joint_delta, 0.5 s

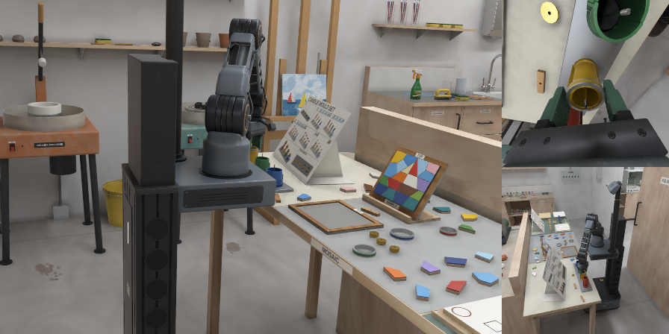R joints -60 39 100 0 41 116, 298 407 950, 0 0 -100, -84 -55 1, 53. Torso joints 583. Base. Camera -440 -1468 1426, 35 90 -27, 93 -35 5

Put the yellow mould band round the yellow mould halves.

R500512499500490499490 B500500500
